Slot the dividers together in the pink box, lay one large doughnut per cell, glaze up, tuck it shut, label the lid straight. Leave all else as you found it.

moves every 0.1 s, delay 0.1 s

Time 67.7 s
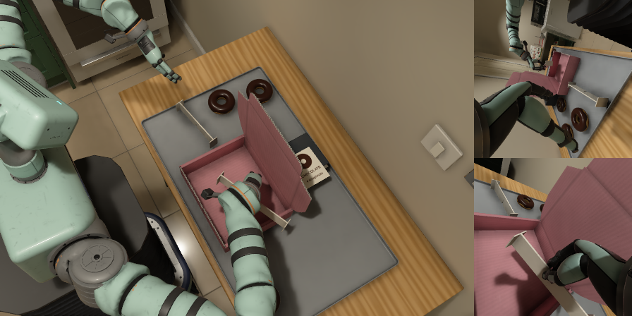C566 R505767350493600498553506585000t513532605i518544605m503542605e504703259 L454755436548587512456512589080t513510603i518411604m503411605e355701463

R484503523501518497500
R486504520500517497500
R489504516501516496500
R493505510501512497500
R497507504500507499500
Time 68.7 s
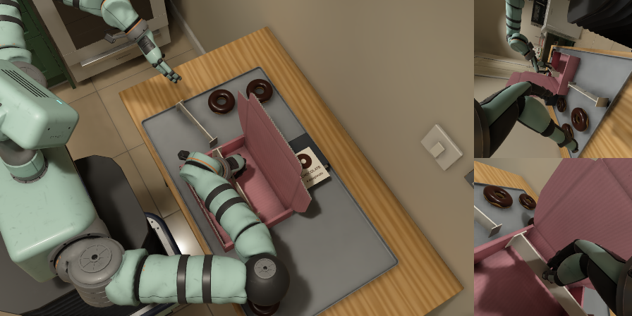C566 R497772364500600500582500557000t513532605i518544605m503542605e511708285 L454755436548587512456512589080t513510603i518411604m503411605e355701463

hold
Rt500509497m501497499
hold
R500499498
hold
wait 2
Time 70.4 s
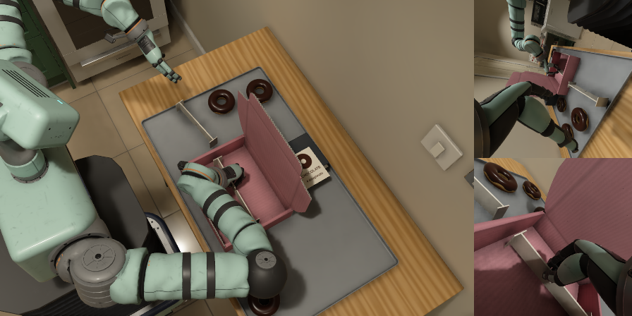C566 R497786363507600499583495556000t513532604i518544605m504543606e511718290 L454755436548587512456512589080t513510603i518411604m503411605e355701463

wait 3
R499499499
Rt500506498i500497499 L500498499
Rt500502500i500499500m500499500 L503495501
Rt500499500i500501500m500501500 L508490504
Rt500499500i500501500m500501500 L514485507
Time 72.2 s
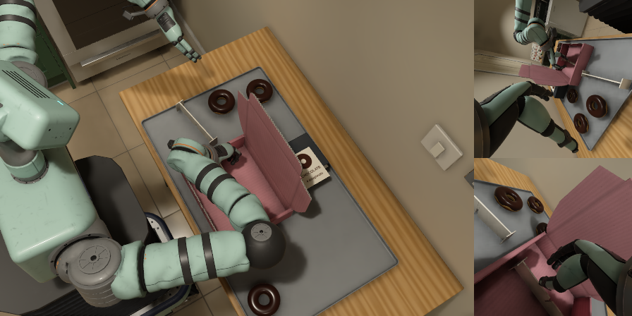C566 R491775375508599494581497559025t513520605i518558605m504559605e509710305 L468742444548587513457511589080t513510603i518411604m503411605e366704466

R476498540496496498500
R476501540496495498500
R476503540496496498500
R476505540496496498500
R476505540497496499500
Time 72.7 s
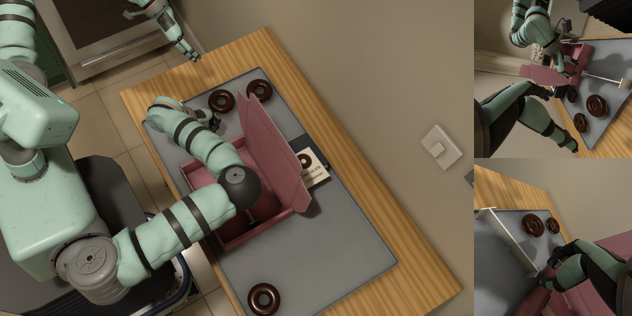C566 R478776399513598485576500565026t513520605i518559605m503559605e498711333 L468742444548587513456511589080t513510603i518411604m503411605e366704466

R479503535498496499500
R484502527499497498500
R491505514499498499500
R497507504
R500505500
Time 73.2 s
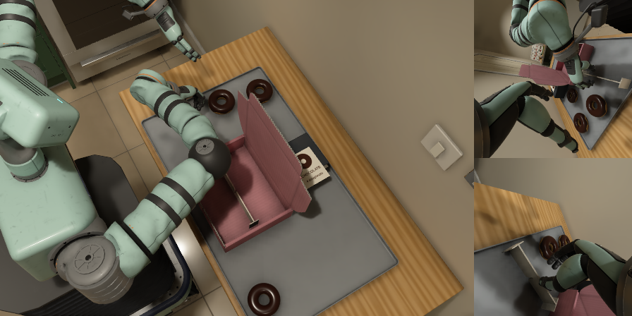C566 R468779416516596479572503569026t513520605i518559605m503559605e484715348 L467742444548587513456511589080t513510603i518411604m503411605e366704466

hold
hold
R499498498
R499499498
R500504498
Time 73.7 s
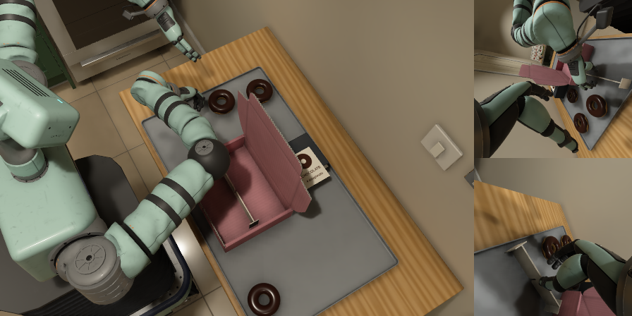C566 R468780416516597480572503570026t513520605i518559605m503559605e484716348 L468742444548587513457511589080t513510603i518411604m503411605e366704466

R500509498501499500500
R500512499
R500513499
R500511498500500499500
R499509498
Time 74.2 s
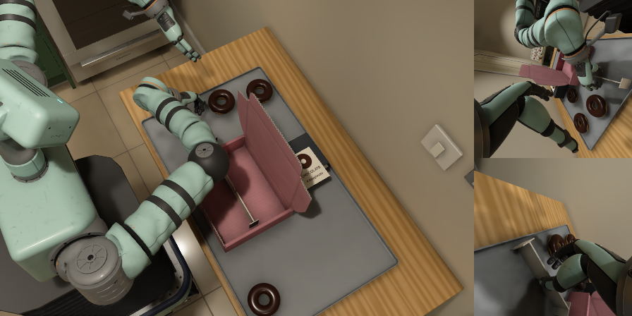C566 R468787416516597481571502570026t513520605i518559605m503559605e484720348 L468742444548587513457511589080t513510603i518411604m503411605e366704466

R499504499
hold
R500499498
hold
hold
hold
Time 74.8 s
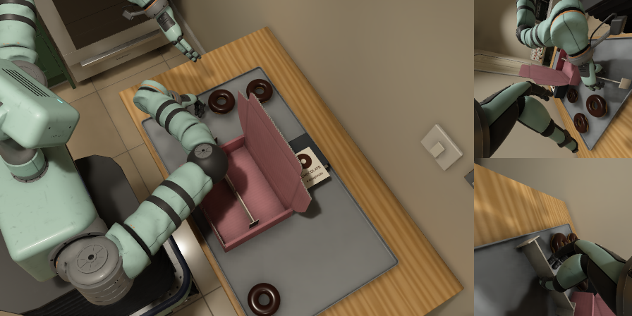C566 R468789416517597481571502570026t513520605i518559605m503559605e483722348 L468742444548587513457511589080t513510603i518411604m503411605e366704466

hold
R500497498
hold
R500498499
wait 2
Rt500506500i500495500m500495500
hold
Rt500506500i500494500m500495500
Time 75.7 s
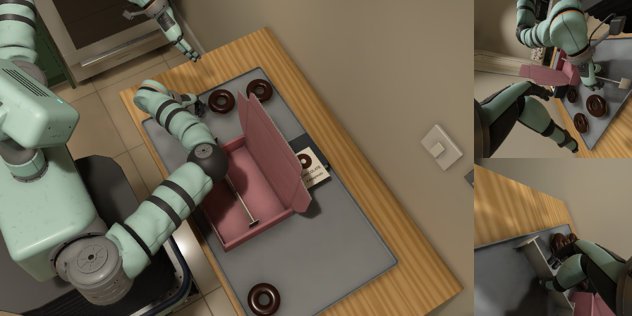C566 R468789416517597480571502570024t513521605i518558605m504558605e483722348 L468742444548587513457511589080t513510603i518411604m503411605e366704466

Rt500506500i500494500m500495500
Rt500505500i500494500m500495500
Rt500506500i500494500m500495500
Rt500506500i500494500m500495500
Rt500506500i500494500m500495500
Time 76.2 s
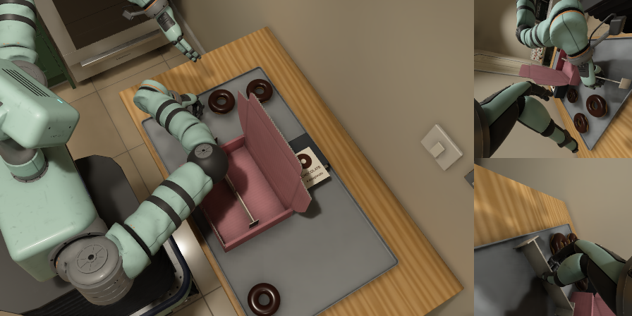C566 R468789416517597480571502570006t513530605i518548606m504550605e483722348 L468742444548587513457511589080t513510603i518411604m503411605e366704466

Rm500494500
Rt500504499i499496499m500499500
Rt501515494i498489496m500497498
Rt503526487i498482491m500494495
Rt504533481i498477487m501490494
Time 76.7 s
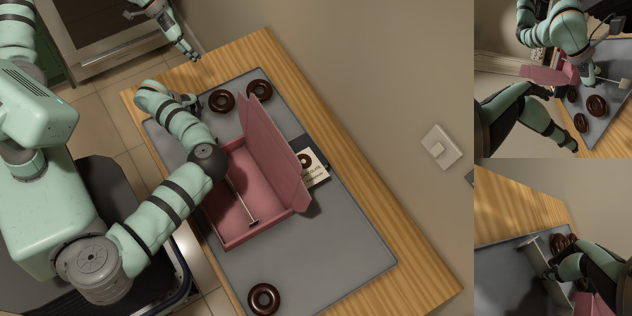C566 R468789416517597481571502570000t513534605i518545606m503545606e483722348 L468742444548587513457511589080t513510603i518411604m503411605e366704466

Rt504531482
Ri498477488
hold
hold
R499491498
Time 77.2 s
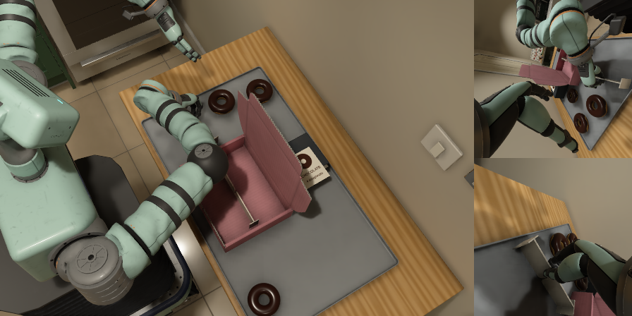C566 R468789416517597481571501570000t513536604i518545606m506545605e483722348 L468742444548587513457511589080t513510603i518411604m503411605e366704466

R499482498
R501473498500497500500
R502466496500494500500
R505465491500490500500
R506470486499485500500
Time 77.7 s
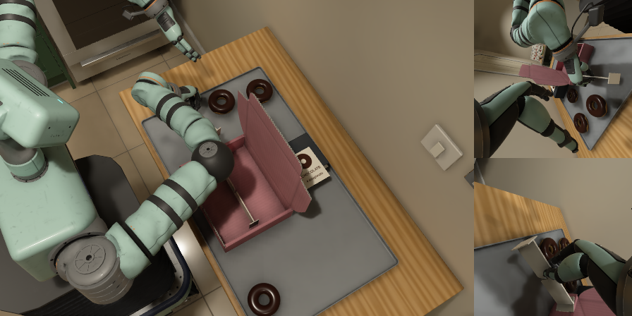C566 R469776415518597482566501575000t513536604i518545606m506545605e486715346 L468742444548587513457511589080t513510603i518411604m503411605e366704466

R506476481499483500500
R505481477499483500500
R503486473499483500500
R501489471499483500500
R500491468498483500500
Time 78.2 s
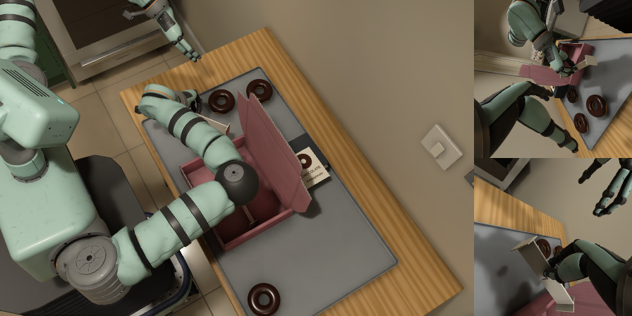C566 R472765404524596488539502592000t513536604i518545606m506545605e498709332 L468742444548587513457511589080t513510603i518411604m503411605e366704466

R500493465498483501500
R501496463499483501500
R502498461500483501500
R504500461500483501500
R506502461499483501500t505531483m498489494
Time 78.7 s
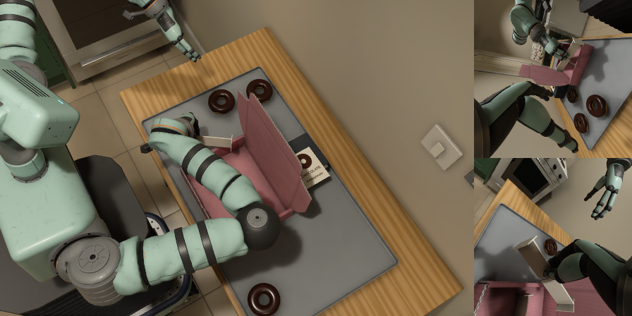C566 R472763384526596496506503600000t513536604i518544606m506545605e508710310 L468742444548587513457511589080t513510603i518411604m503411605e366704466

R510503463499483501500
R515504465500483500500
R519505467500483500500m503492496
R523506469500483501500
R527506474500483501500
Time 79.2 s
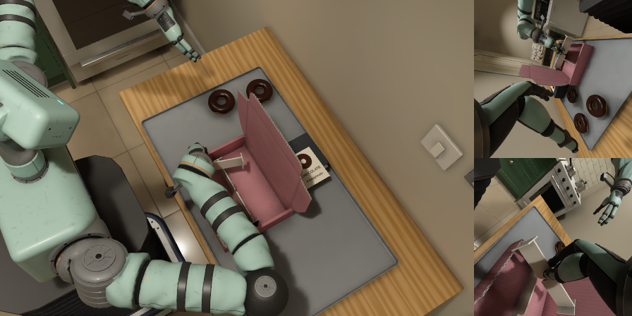C566 R480766365526597504473503596000t513535605i518544606m502545605e510713280 L468742444548587513457511589080t513510603i518411604m503411605e366704466

R529506478501483500500m501490495
R528506484501484500500
R524505489501486500500
R514505494500491500500
R505506498500495499500
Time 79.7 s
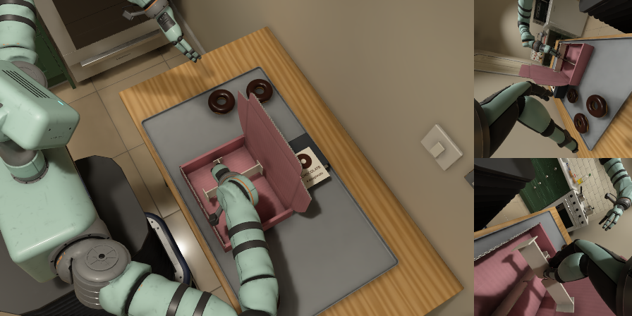C566 R495769356522597513447500585000t513535605i518544606m503545605e505711262 L468742444548587513457511589080t513510603i518411604m503411605e366704466

R500504499
hold
hold
hold
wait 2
R500499500
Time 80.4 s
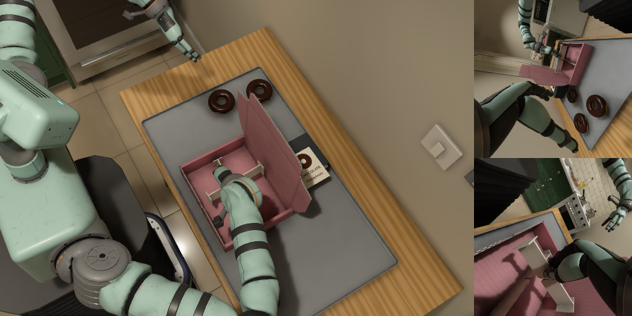C566 R495771356522597514445501583000t513535605i518544606m503545605e505712261 L468742444548587513457511589080t513510603i518411604m503411605e366704466

hold
hold
hold
R499500499502501501500
R499502498504503502500
R499504498506504502500
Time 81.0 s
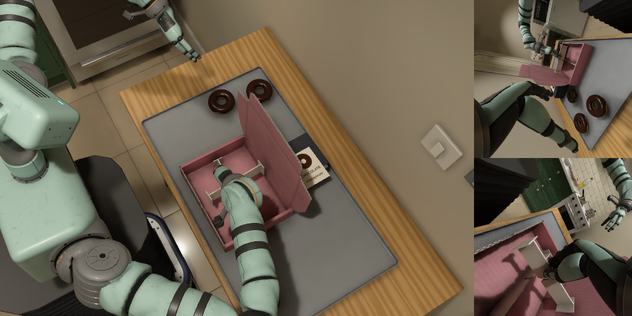C566 R495772357522597514445500584000t513535605i518544606m503545605e505713261 L468742444548587513457511589080t513510603i518411604m503411605e366704466

R499507498507505502500
R499510498506504502500
R499512498
R499511499
R499509499
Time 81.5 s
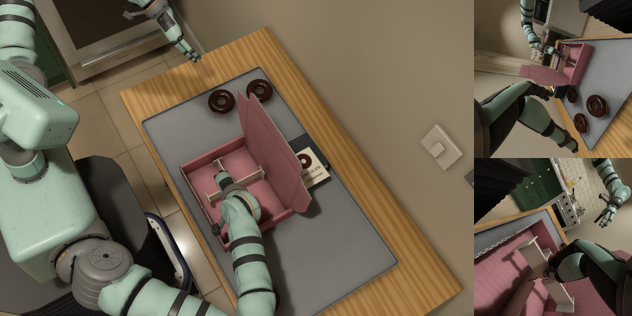C566 R495777356519596522451490587000t513535605i518544606m503545605e504717257 L468742444548587513457511589080t513510603i518411604m503411605e366704466

R499507499
R499507499
R499508500
R499508500
R499508499
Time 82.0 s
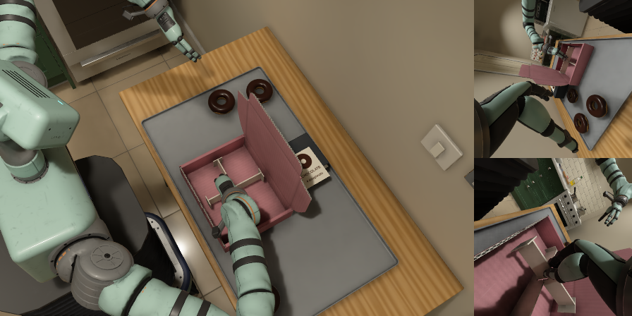C566 R495782356519596522451490586000t513535605i518544606m503545605e504721258 L468742444548587513457511589080t513510603i518411604m503411605e366704466

R500509499
R500510499
R500509499
R499508499
R499508499
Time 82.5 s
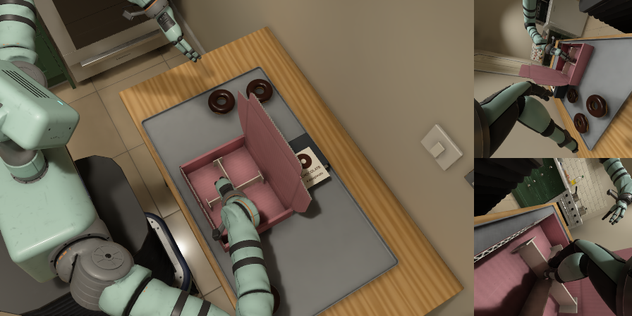C566 R495787356520595522451490587000t513535605i518544606m502545605e503724258 L468742444548587513457511589080t513510603i518411604m503411605e366704466

hold
R499502499
hold
hold
R500499500500500500500
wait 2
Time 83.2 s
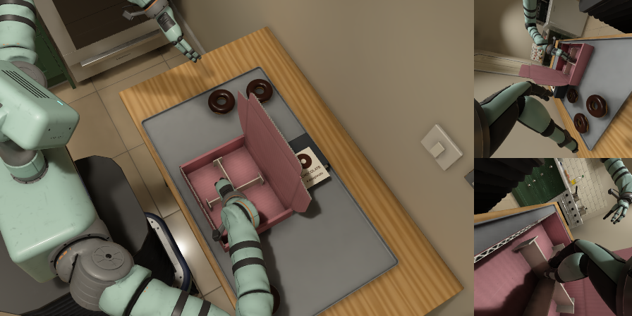C566 R495788356519595523451489587000t513535605i518544606m502545605e503725258 L468742444548587513457511589080t513510603i518411604m503411605e366704466

R499499499
Rt504530483i497476487m502489494
hold
hold
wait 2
Rt502516493i498488495m498494497
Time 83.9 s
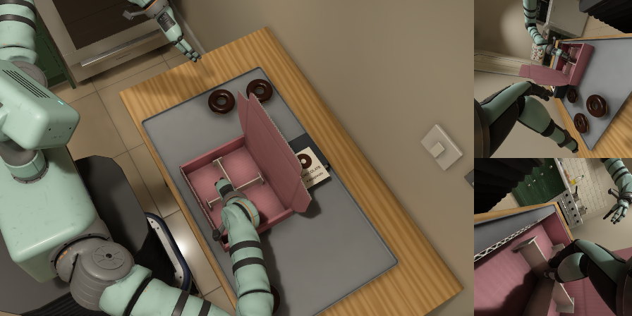C566 R495788356519595523451490587000t513535605i518544606m507545605e503725258 L468742444548587513457511589080t513510603i518411604m503411605e366704466

Rt499500500i500499500m499500500
Rt500499500i501501500m500501500
Rt500499500i501501500m501502500
Rt501499499i501504500m501502499
Rt501498500i500504500m501503500
Rt501492499i500511498m500508500
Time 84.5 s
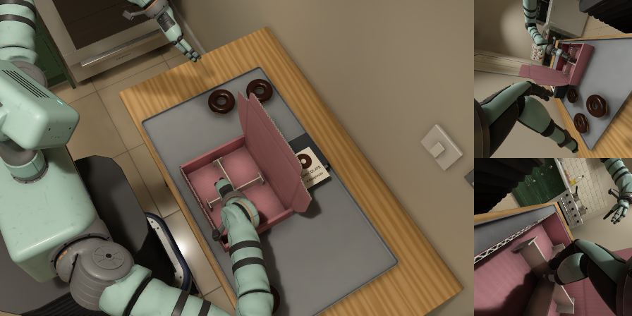C566 R495788356519595522451490587002t513532605i518546606m507548605e503725258 L468742444548587513457511589080t513510603i518411604m503411605e366704466

Rt500485499i500518497m499513501
Rt500484499i500518498m499514500
R499498500t500489500i500511500m499509500
hold
Rm498501500
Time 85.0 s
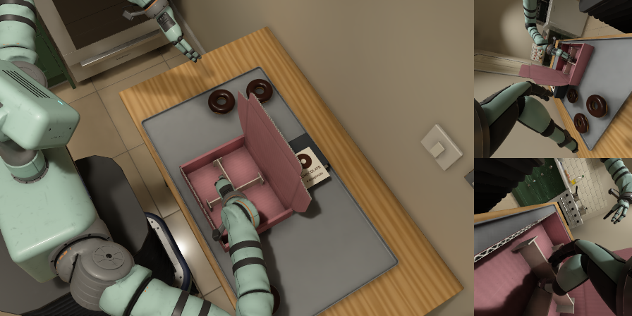C566 R495788356519595522451490587035t513516604i518564605m506563605e503725258 L468742444548587513457511589080t513510603i518411604m503411605e366704466

Ri500499500m498500500
Rm498500500
hold
Rt500501500
Re498508498
Re494521495
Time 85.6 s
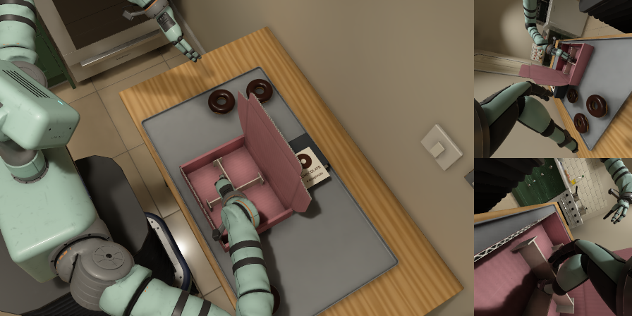C566 R495788356519595523451490587036t513515604i518564605m504563605e503725258 L468742444548587513457511589080t513510603i518411604m503411605e366704466

Re490531493
Re488535494
Re486536496
Re484538498
Re482539501
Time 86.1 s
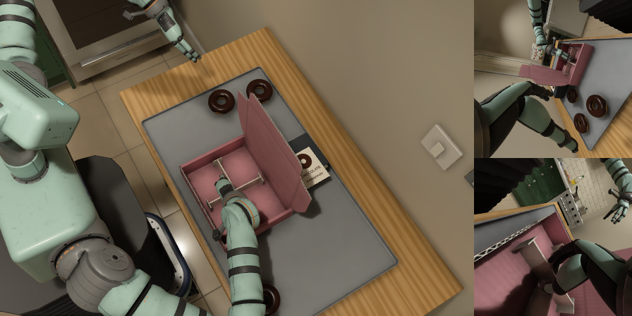C566 R495788356519596522451490586036t513515604i518564605m504563605e498740255 L468742444548587513457511589080t513510603i518411604m503411605e366704466

Re481538504
R499494499e489522504
R499487499e499503501
R500479497500501499500
R501474493501502499500
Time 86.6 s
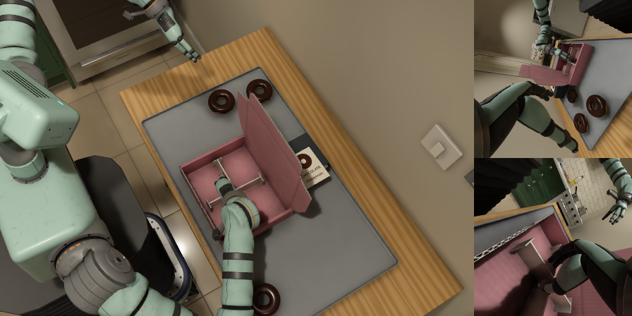C566 R495786356519595523451490586036t513515604i518564605m504563605e491754256 L468742444548587513457511589080t513510603i518411604m503411605e366704466

R505476478502505499500
R510481461502509499500
R512486453502510498500
R513491450503511498500e470472454
R514496450503511498500e464474456
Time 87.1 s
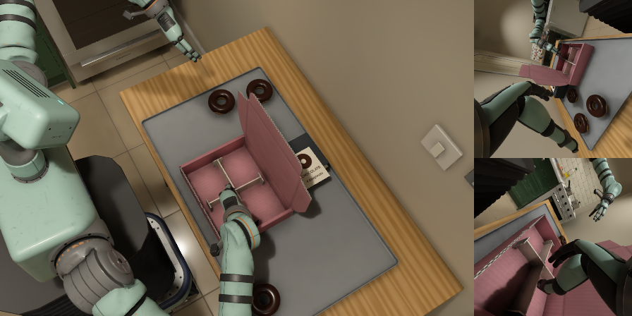C566 R499775341525594523462488592036t513515604i518564605m504563605e487741240 L468742444548587513457511589080t513510603i518411604m503411605e366704466

R514501450503511497500e460476461
R514504450503511497500e456483465
R514507450504511498500e452502473
R514509450504511498500e451512479
R514510450503511498500e454515485
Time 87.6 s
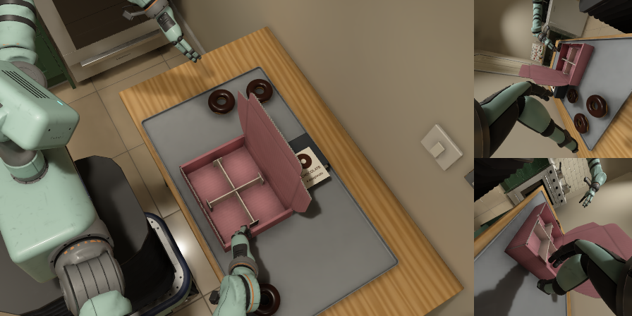C566 R507775314533591524480482596036t513515604i518564605m504563605e463732219 L468742444548587513457511589080t513510603i518411604m503411605e366704466

R512508455502510498500
R510506463502508498500
R507508478502506499500
R503511493
R501507499
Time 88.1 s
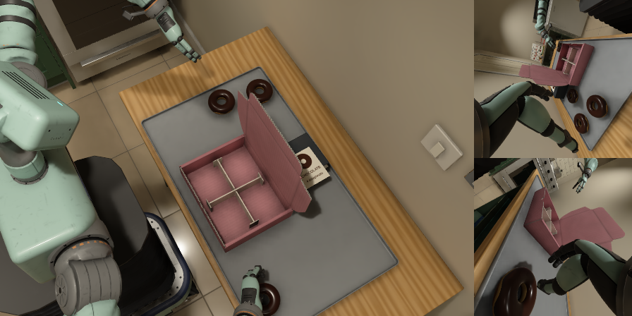C566 R513780293539589523495477597036t513515604i518564605m504563605e444740215 L468742444548587513457511589080t513510603i518411604m503411605e367704466

hold
hold
hold
R501504501
R503511502
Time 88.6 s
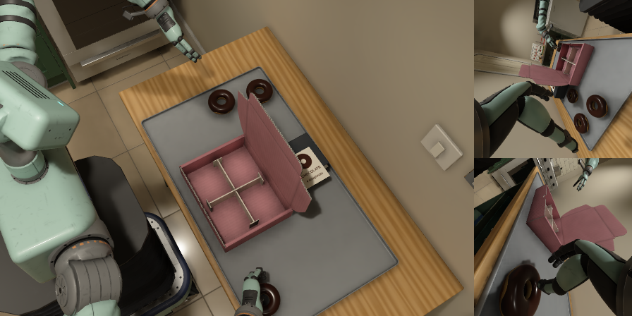C566 R514783293540589522496477597036t513515604i518564605m504563605e444741215 L468742444548587513457511589080t513510603i518411604m503411605e367704466

R503514502
R502514501499500500500
R502513501
R502511501
R500505501
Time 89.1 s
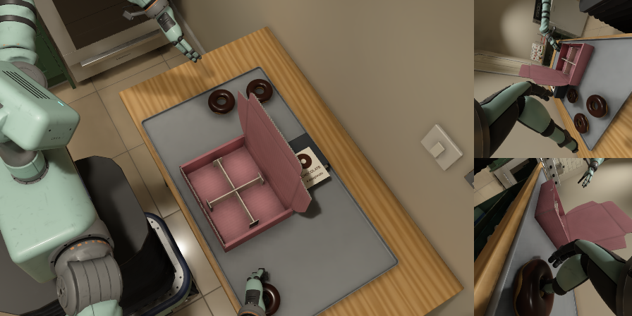C566 R516791294540589522496478597036t513515604i518564605m504563605e445745217 L468742444548587513457511589080t513510603i518411604m503411605e367704466

hold
R499499500
hold
Rt500503500i500497500m500497500
Rt500505500i500495500m500495500
Ri500495500m500495500
Rt500504500i500495500m500495500
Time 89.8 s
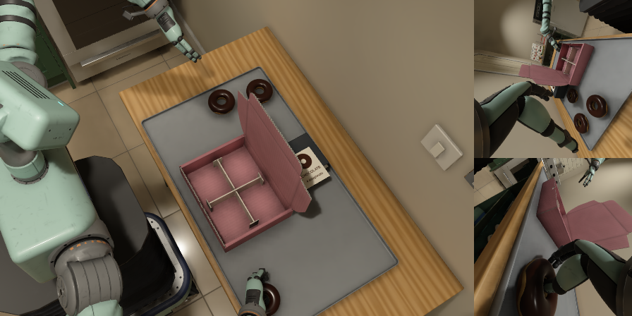C566 R516792294540589522496478597031t513517604i518561605m504561605e446747218 L468742444548587513457511589080t513510603i518411604m503411605e366704466

Rt499504500i500495500m500495500
Rt499499500i499500500m500495500
Ri500501500m500495500
Rt500503500i500497500m500499500
Rt501508499i500495499m500500499
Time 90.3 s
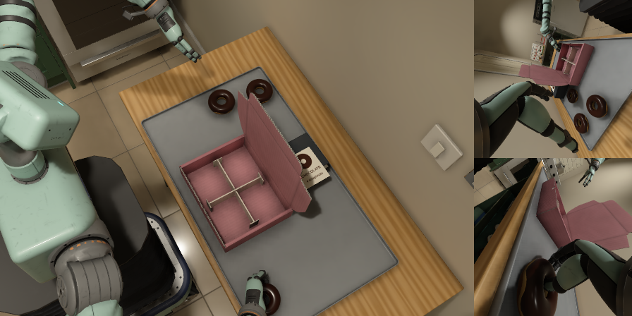C566 R516792294540589522496478597026t512518605i518558606m504554606e446747218 L468742444548587513457511589080t513510603i518411604m503411605e366704466

Rt501507499
Rt500506499i500496499m500498499
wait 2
R499490499
R498481500
R494476507500497500500
R490473517500494501500t501506499
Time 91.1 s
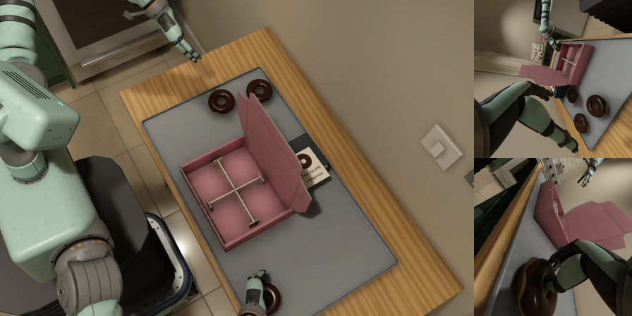C566 R516788294540589522496478598023t513520605i518556605m503554605e446744217 L468742444548587513457511589080t513510603i518411604m503411605e366704466

R489475531500491503500t501507499i500496499
R490480543499489504500
R494482548499490503500
R497481549500490502500
R497481549501491501500
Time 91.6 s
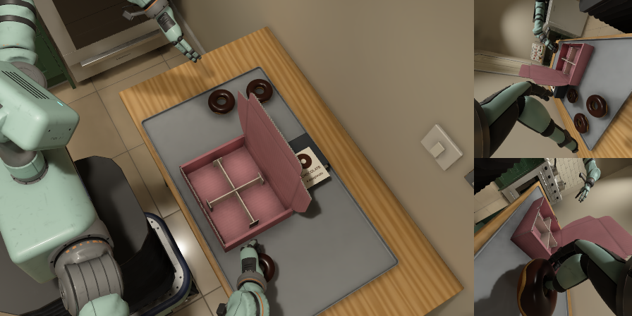C566 R511776313531591526482479596022t513521605i518556605m503554605e463735220 L468742444548587513456511589080t513510603i518411604m503411605e367704466

R494483548501492500500
R484489546502494499500
R473497542502495497500e520524526
R464503530502497496500e507527519
R462507517502499497500
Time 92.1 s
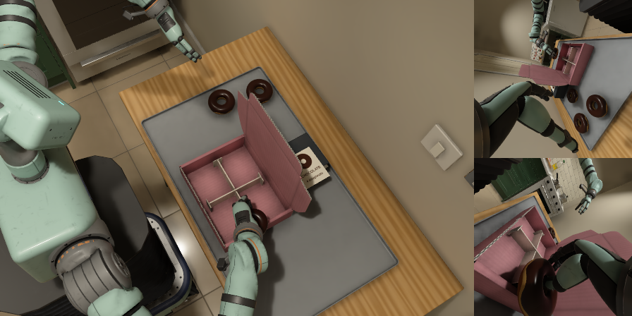C566 R505771339529591531469479592021t513521605i518556605m503554605e482740234 L468742444548587513456511589080t513510603i518411604m503411605e366704466

R472507507502499498500
R485506502
R494503500500499500500
hold
hold
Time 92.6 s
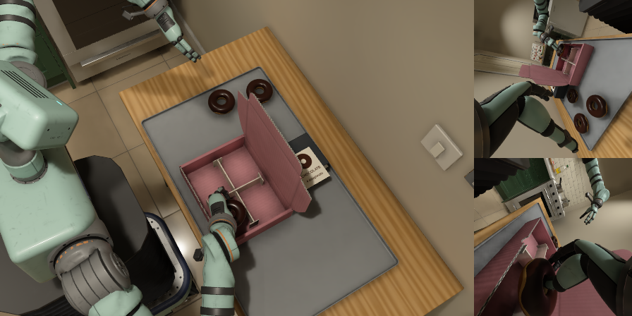C566 R493774344531589533466478592021t513521605i518556605m503554605e480748237 L468742444548587513457511589080t513510603i518411604m503411605e366704466

hold
R500506498
R501514497
R501520498
R500524499
